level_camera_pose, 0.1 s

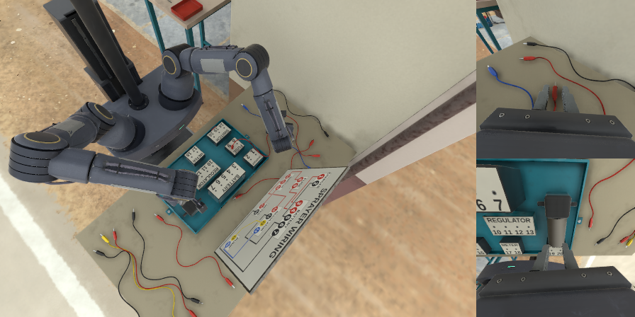R -166 813 206, -25 95 19, -60 0 -80, 26. L 235 919 573, 11 57 82, 99 0 -13, 26. Base. Camera 946, 5 93 38, 100 -5 0
R459703302475595519440500420026 L559730393511557582599500487026 B500500500

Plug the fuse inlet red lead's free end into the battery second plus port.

L559732394510557582599500488026
